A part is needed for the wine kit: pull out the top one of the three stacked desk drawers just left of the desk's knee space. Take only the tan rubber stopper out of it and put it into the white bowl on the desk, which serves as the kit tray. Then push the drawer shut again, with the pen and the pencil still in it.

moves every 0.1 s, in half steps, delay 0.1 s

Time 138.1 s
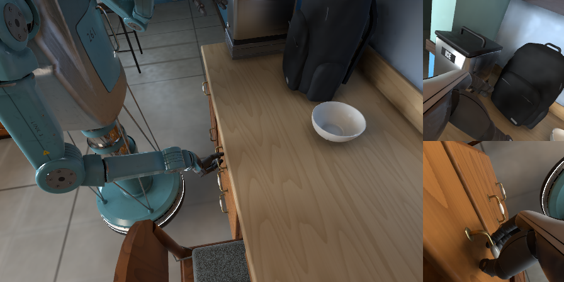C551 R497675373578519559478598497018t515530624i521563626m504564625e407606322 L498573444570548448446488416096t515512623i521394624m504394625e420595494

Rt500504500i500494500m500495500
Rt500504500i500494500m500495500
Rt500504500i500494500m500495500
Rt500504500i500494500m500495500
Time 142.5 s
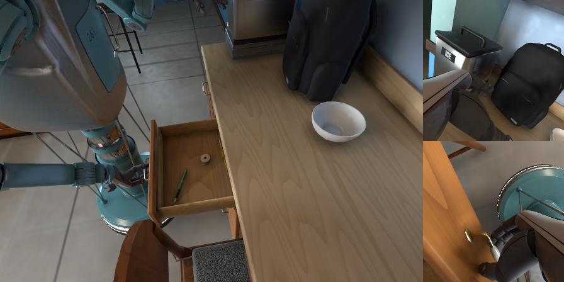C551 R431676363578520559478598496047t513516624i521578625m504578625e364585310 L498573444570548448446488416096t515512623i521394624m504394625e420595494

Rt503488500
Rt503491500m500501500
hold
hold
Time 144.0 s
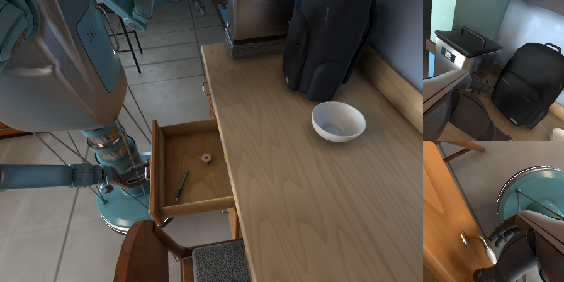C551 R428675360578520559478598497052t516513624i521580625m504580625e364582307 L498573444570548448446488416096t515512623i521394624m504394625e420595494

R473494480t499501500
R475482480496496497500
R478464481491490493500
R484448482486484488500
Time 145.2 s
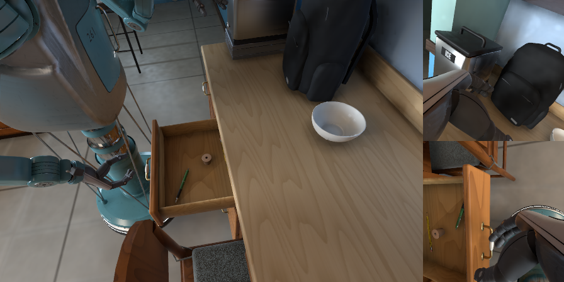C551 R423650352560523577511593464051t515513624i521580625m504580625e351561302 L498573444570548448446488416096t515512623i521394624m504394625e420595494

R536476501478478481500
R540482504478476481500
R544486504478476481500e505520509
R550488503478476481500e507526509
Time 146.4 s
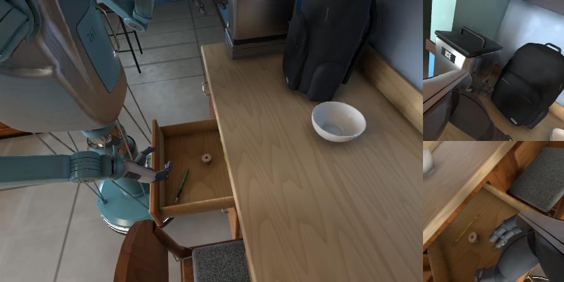C551 R454647355530543585568553449051t515513624i521580625m504580625e363582307 L498573444570548448446488416096t515512623i521394624m504394625e420595494

R559524510478478483500
R557526508478478483500e552542501
R557526510478478481500e555538500
R553528512478478481500e559532494
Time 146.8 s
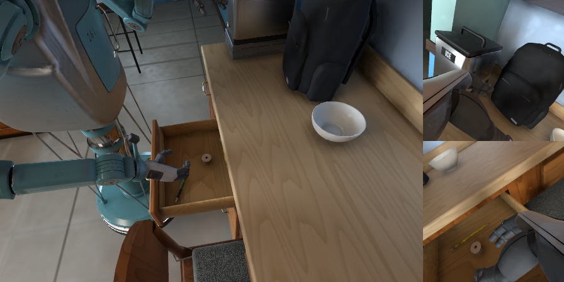C551 R466653357522553582582535455051t515513624i521580625m504580625e374591307 L498573444570548448447488416096t515512623i521394624m504394625e420595494

R551530511478476481500e557530498
R547532513478476481500
R540534514478478481500
R532532517478480483500
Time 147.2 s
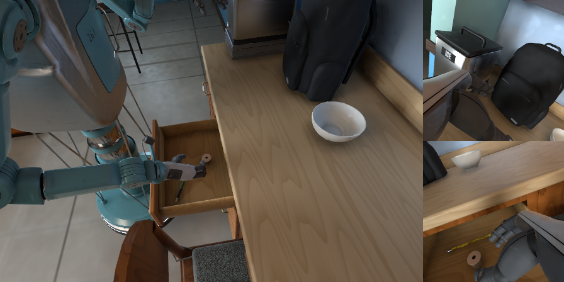C551 R476660359517563576593516466051t515513624i521580625m504580625e387596306 L498573444570548448447488416096t515512623i521394624m504394625e420595494

R524530516480480483500
R516524514484482488500
R508518511489488490500
R503510507493494495500
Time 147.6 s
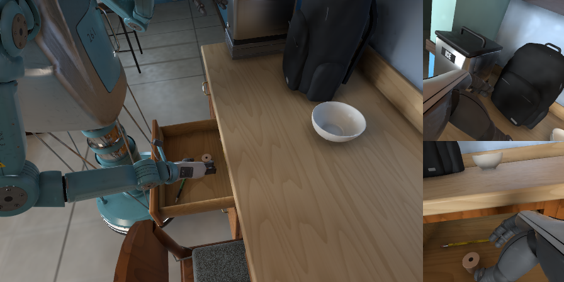C551 R481666362514571569598502478051t515513624i521580625m504580625e394598306 L498573444570548448446488416096t515512623i521394624m504394625e420595494

hold
hold
R502502502
R504514515
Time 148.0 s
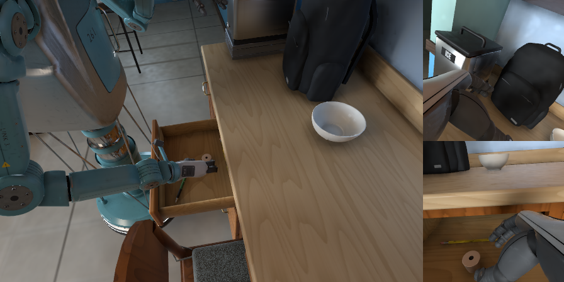C551 R481667363514572568598500480051t515513624i521580625m504580625e394599306 L498573444570548448446488416096t515512623i521394624m504394625e420595494

R507524525
R510532532
R509534534502498500500
R508528529
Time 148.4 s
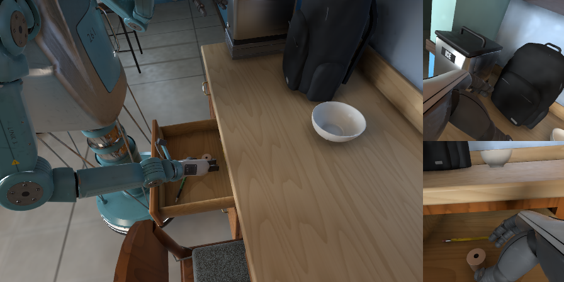C551 R483673368514572568598500480051t515513624i521580625m504580625e399602312 L498573444570548448447488416096t515512623i521394624m504394625e420595494

R505520521500500500500
R504516517
R502514512
R503508508
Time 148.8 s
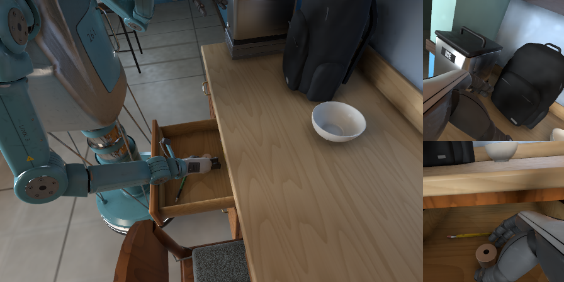C551 R484677373514572568598500480051t515513624i521580625m504580625e401604316 L498573444570548448446488416096t515512623i521394624m504394625e420595494

hold
R500500500
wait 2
Rt500505500i500495500m500495500
hold
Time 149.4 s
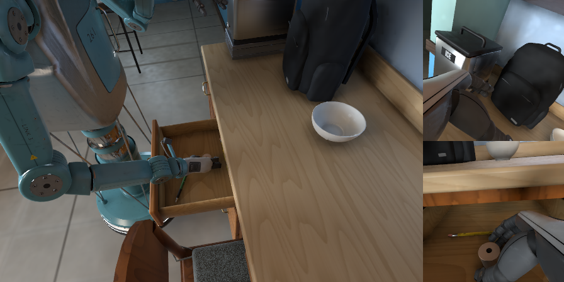C551 R484678373514572568598500480051t515514624i521580625m504580625e401604316 L498573444570548448446488416096t515512623i521394624m504394625e420595494

Rt500505500i500495500
Rt500504500i500495500m500495500
Rt500504500i500495500m500495500
Rt500504500i500495500
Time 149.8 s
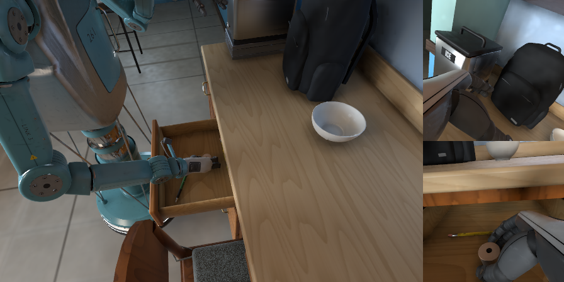C551 R484678373514572568598500480037t515520625i521572625m504572625e401604316 L498573444570548448446488416096t515512623i521394624m504394625e420595494

Rt500504500i500495500m500495500
Rt500504500i500495500m500495500
Rt500505500i500495500
Rt500500499i499500500m500495500
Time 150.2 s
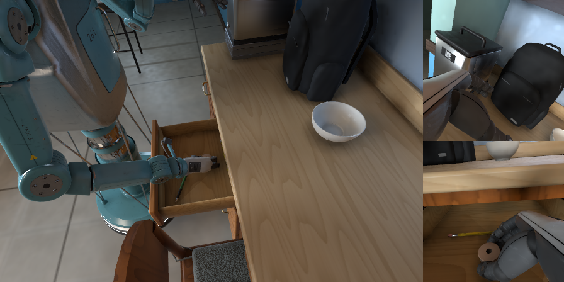C551 R484678373514572568598500480030t515523625i521568626m504568625e401604316 L498573444570548448446488416096t515512623i521394624m504394625e420595494

Rt500504499i500498499m500499500
Rt501510498i500494498m500498499
Rt501516496i500490497m500497498
Rt501517496i499490498m500496498
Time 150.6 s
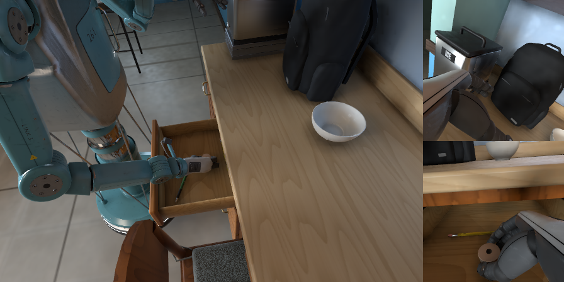C551 R484678373514572568598500480027t515524624i521567625m504567625e401604316 L498573444570548448446488416096t515512623i521394624m504394625e420595494

R498494498m500495498
R497482492t501514497
R494468485i500490497
R492456483
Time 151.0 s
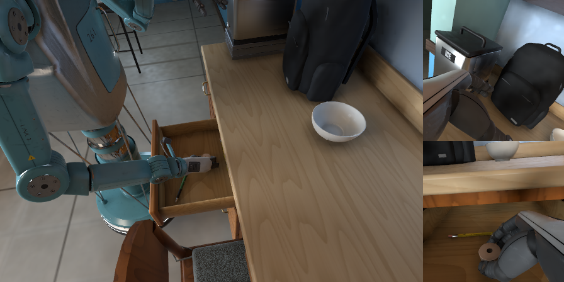C551 R484675372514572568598500480025t515526624i521566625m504566625e399603314 L498573444570548448446488416096t515512623i521394624m504394625e420595494

R490440484
R488422486e449484491
R487406492e446482496
R488398498
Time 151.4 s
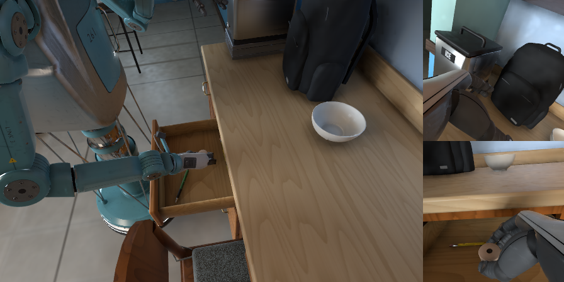C551 R481658369514572568598500480025t515526624i521566625m504566625e389600312 L498573444570548448446488416096t515512623i521394624m504394625e420595494

R492396503
R495396503
R510398503
R528402504500502500500
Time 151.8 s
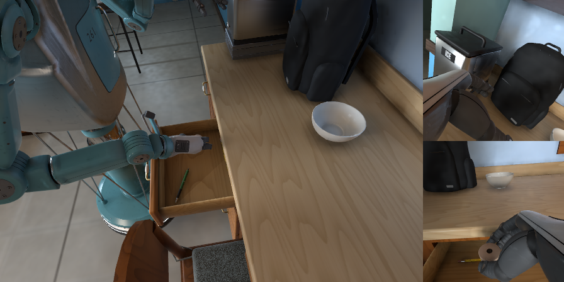C551 R480639369514572568598500480025t515526624i521566625m504566625e383598312 L498573444570548448446488416096t515512623i521394624m504394625e420595494

R552414503500504500500
R574432504500504500500e574530519
R591450503498504500500e594532521
R599464502498504500500e604524523
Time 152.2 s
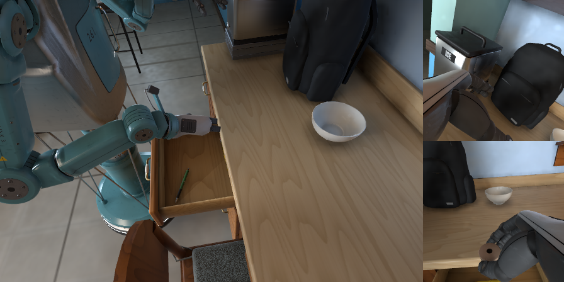C551 R492622370515572567597500478025t515526624i521566625m504566625e398603315 L498573444570548448447488416096t515512623i521394624m504394625e420595494

R603472502498506500500
R603476502498506500500
R603476500498506500500
R603476500498506500500e597492526
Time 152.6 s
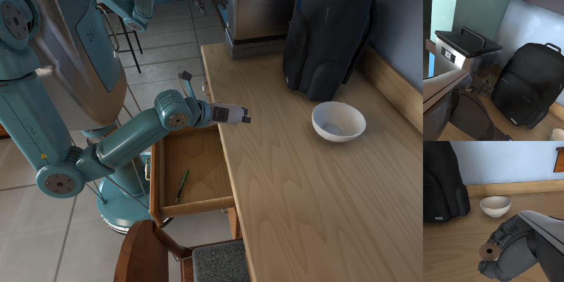C551 R514616370518573566597500474025t515526624i521566625m504566625e420605319 L498573444570548448447488416096t515512623i521394624m504394625e420595494

R603476500498506500500e595486530
R601476502498506500500e593480529
R601476502498506500500e591472529
R603476502498506500500e589466529
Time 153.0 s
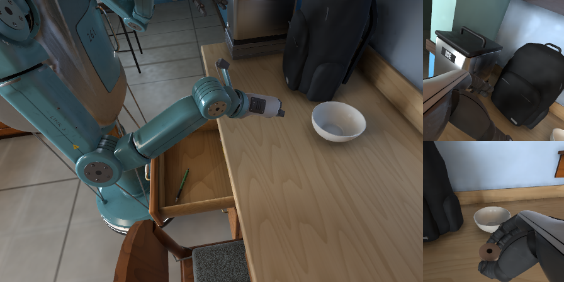C551 R536611370520574564595500470025t515526624i521566625m504566625e441601325 L498573444570548448447488416096t515512623i521394624m504394625e420595494

R603476500498506500500e587458530
R603476500498506500500e582450532
R601476502498506500500e581442530
R600478504496506499500e582428518
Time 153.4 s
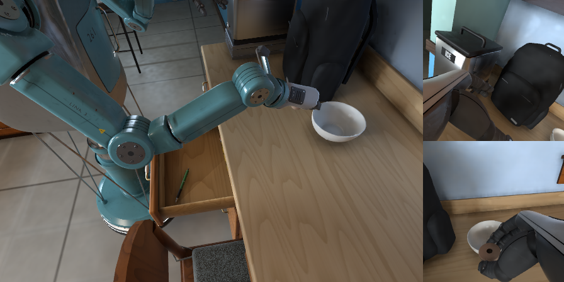C551 R558606370521575563594501467025t515526624i521566625m504566625e459590331 L498573444570548448447488416096t515512623i521394624m504394625e420595494

R598480504496506499500e579418513
R593480501498506498500e572410516
R575482499498506498500e560416519
R557486498e546428521
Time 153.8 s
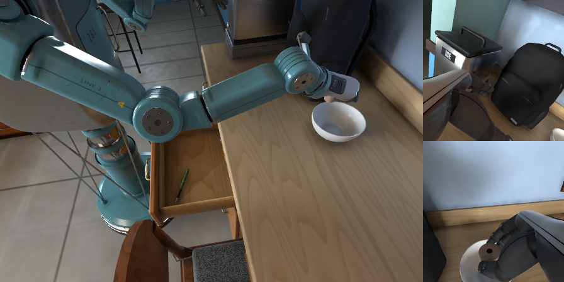C551 R578601370523576561593500464025t515526624i521566625m504566625e475571335 L498573444570548448447488416096t515512623i521394624m504394625e420595494

R535494499498504500500e528450516
hold
R504500499
hold
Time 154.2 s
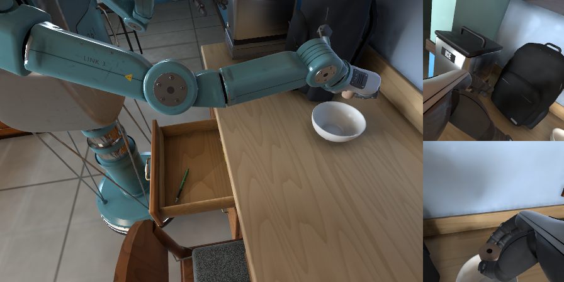C551 R585600370525577559592500462025t515526624i521566625m504566625e478564337 L498573444570548448446488416096t515512623i521394624m504394625e420595494

hold
L500502500
R500510500e502508486 L500510500e488532468
R500528500e506522473 L503524496500502500500e472578409
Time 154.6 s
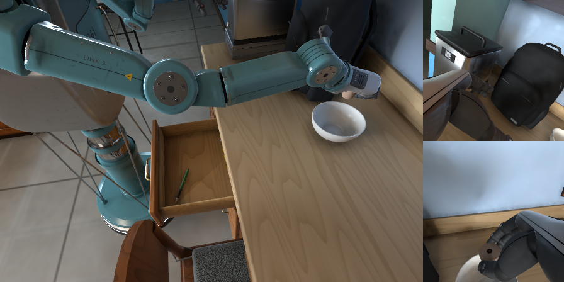C551 R585601370525577559592500461025t515526624i521566625m504566625e479565336 L498574444570548448446488417096t515512623i521394624m504394625e419597492

R500548498e509536467 L505544497500500502500e453608348
R502556500e510540471 L508566503499498504500e456590383
R500552500e510542473 L507570505499498504500e476562452
R500544502e508542473 L509564505499498504500e495548493
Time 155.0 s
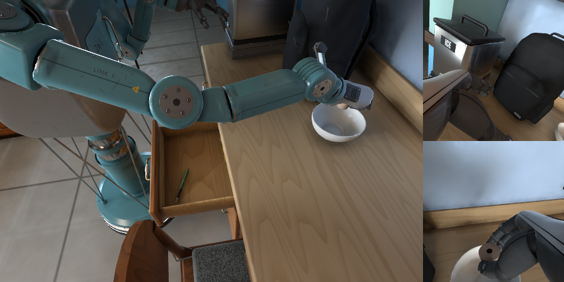C551 R585612370525577559592500461025t515526624i521566625m504566625e480573330 L499587445569550447447486417096t515512623i521394624m504394625e411616471

R500540500e508542475 L508558501499500504500e502544500
R500540498e510540475 L506556499499500504500e504544501
R500538500e510538473 L506556501499500504500e506544501
R500528502e510534471 L506548501499500504500e512544500
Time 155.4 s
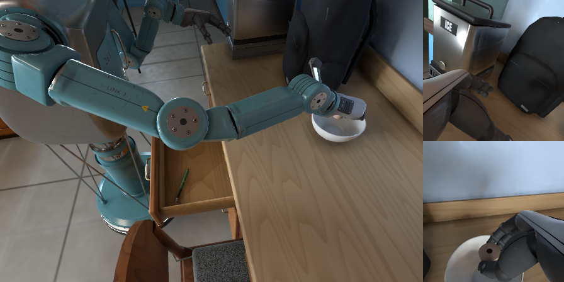C551 R585621370525577559592500461025t515526624i521566625m504566625e482582324 L501599445567552447447484417096t515512623i521394624m504394625e411625471

R498514500e510522473 L504530501e516534498
R498500498e505506482
Re501496494 L500500500
hold
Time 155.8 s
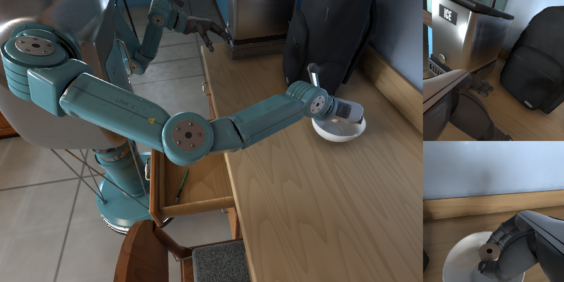C551 R585621370525577559592500461025t515526624i521566625m504566625e483584320 L501603445567552447447483417096t515512623i521394624m504394625e413630471

R500504500
hold
R500504502
R501514506
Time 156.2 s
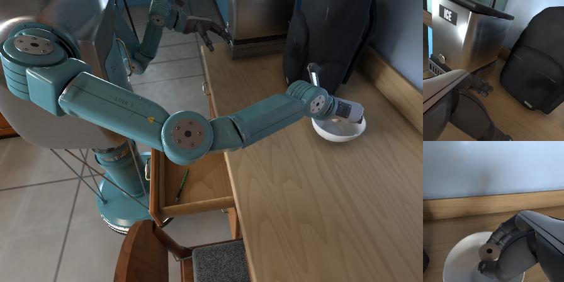C551 R585622370525577559592500461025t515526624i521566625m504566625e483584320 L501603445567552447447483417096t515512623i521394624m504394625e413630471

R505528511
R506540515
R508546517
R508546517
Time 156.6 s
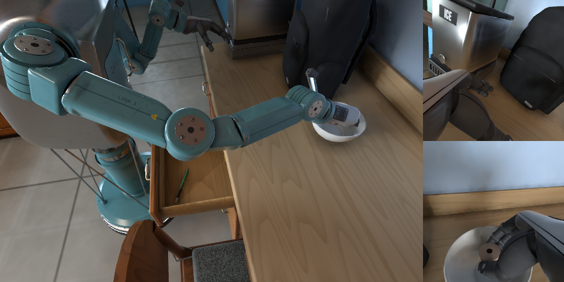C551 R586631373525577559592500462025t515526624i521566625m504566625e484586326 L501603445567552447447483417096t515512623i521394624m504394625e413630471

R506540515
R505530511
R505522507500500500500
R503516507
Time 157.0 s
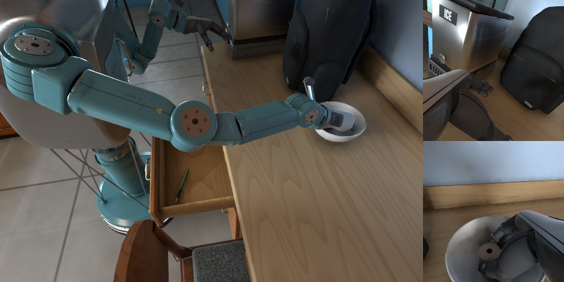C551 R587636375525577560592500462025t515526624i521566625m504566625e485587332 L501603445567552447447483417096t515512623i521394624m504394625e413630471

R503512505
R502508502
hold
hold
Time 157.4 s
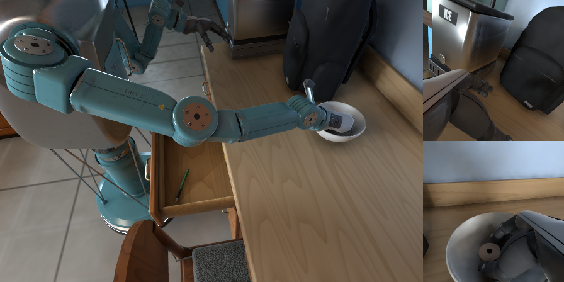C551 R588638376525577559592500462025t515526624i521566625m504566625e485587334 L501603445567552447447483417096t515512623i521394624m504394625e413630471

Rt500511497i499493498m501497499
Rt500504500i500498500m500499500
Rt500499500i500501500m500501500
Rt500499500i500501500
Rt500499500i500502500m500502500
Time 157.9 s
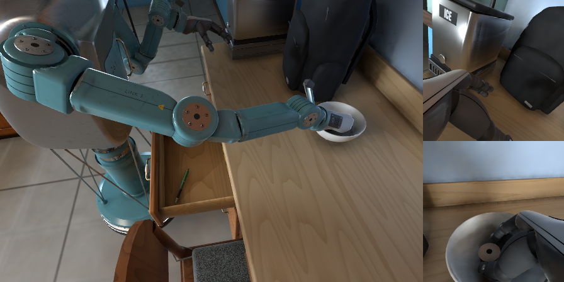C551 R587638376525577559592500462029t515523624i521567625m504567625e485587334 L501603445567552447447483417096t515512623i521394624m504394625e413630471

Rt500498500i500502500m500503500
Rt501495500i500506500m500507500
Rt501493500i500508500m500507500
Rt500496500i500506500m500506500
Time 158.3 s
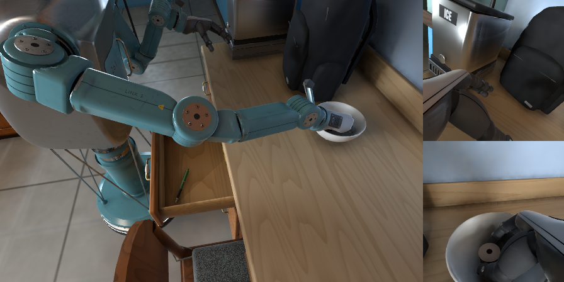C551 R587638376525577559592500462039t515519624i521573625m504573625e485587334 L501603445567552447447483417096t515512623i521394624m504394625e413630471

hold
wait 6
R500498500
R497488495
R495476489
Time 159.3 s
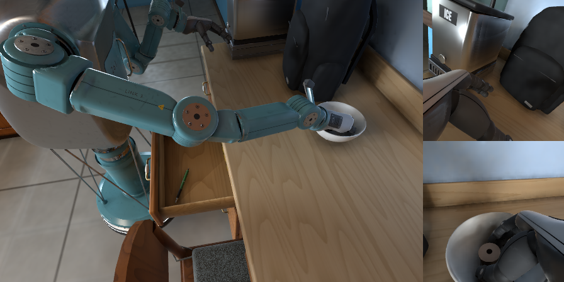C551 R587638376525577559592500462043t515517624i521576625m504576625e485587333 L501603445567552447447483417096t515512623i521394624m504394625e413630471

R488466484
R482458483
R478458483
R480464483
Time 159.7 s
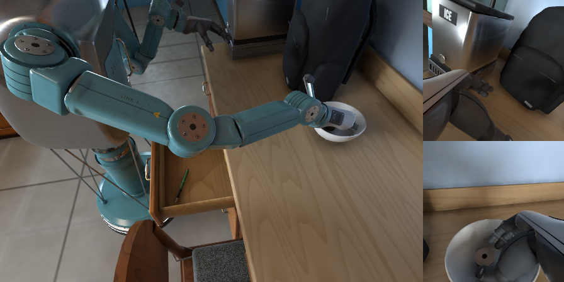C551 R585630373525577559592500461043t515517624i521576625m504576625e483587323 L501603445567552447447483417096t515512623i521394624m504394625e413630471

R487480490
hold
hold
hold
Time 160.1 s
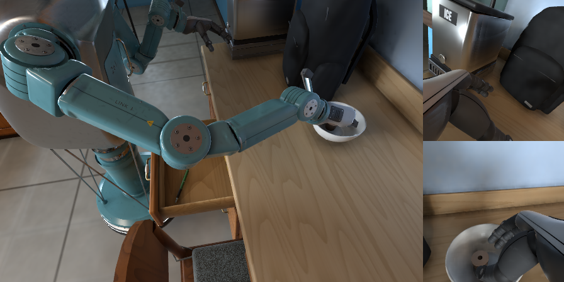C551 R582627371525577559592500462043t515517624i521576625m504576625e482586319 L501603445567552447447483417096t515512623i521394624m504394625e413630471

hold
R500494500 L500496500e504492513
R500482500e498478502 L498484500e511474538
R500464500e497458506 L498468500e510456542
R498450502500500498500e495444507 L498454500e505450521
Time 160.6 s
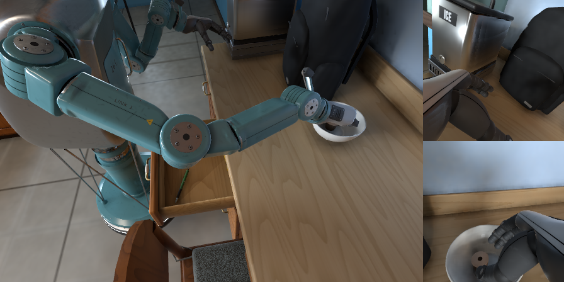C551 R582624371525577559592500462043t515517624i521576625m504576625e482582320 L501600445567552447447483417096t515512623i521394624m504394625e415625476

R498442500e495436507 L498444500e506448503
R500448500e496438512 L500446500500500500500e502450498
R500454500e496442516 L500454500e498452500
R500458502e496446516 L500458500e494454499
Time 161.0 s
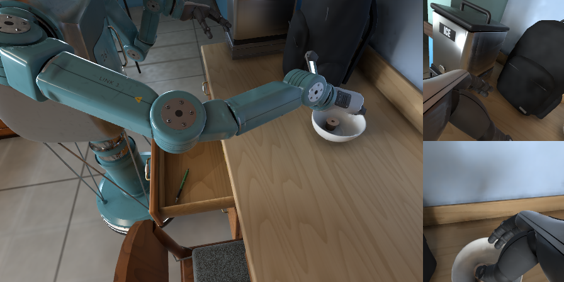C551 R582612371525576560592499462043t515517624i521576625m504576625e481569322 L501589445567552447447483417096t515512623i521394624m504394625e416614476

R500460500e496446516 L500458500e494454499
R500460500e495446518 L500460500e494454499
R500462500e495446520 L502462500e494454501
R500468500500500502500e496450526 L502468502e490456503
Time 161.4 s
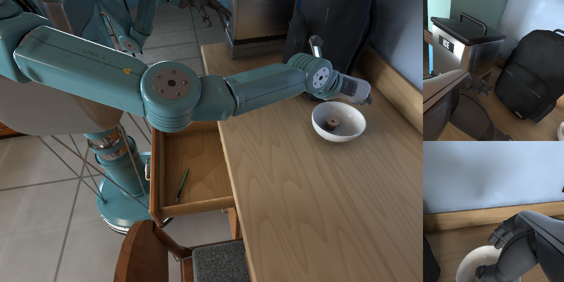C551 R582603371525576560592499462043t515517624i521576625m504576625e480557326 L501580445567552447447483417096t515512623i521394624m504394625e414604476

R500482500e496460528 L500480502e485464504
R500496500e499480518 L500494500
R502504500e501496506
Re502502500
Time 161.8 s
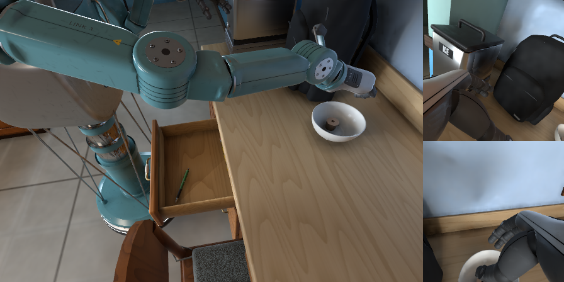C551 R582601371524576560592500462043t515517624i521576625m504576625e479552330 L501577445567552447447483417096t515512623i521394624m504394625e412600477

hold
L500496500500500500500
R498498500t500504500i500498500m500499500
R484502498502502502500t500505500i500496500m500496500
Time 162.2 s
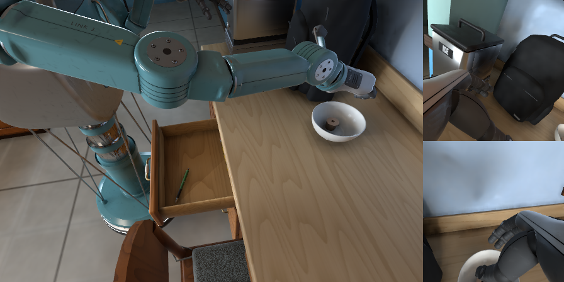C551 R582600371525576560592500462043t515517624i521576625m504576625e480552329 L501577445567552447447483417096t515512623i521394624m504394625e412600477

R466508495505504505500
R441514490511508508500t500503500i500499500m501500500
R421520487517510510500t500507499i499496500m500499500
R405524485518510513500t500501500i500499500m500500501
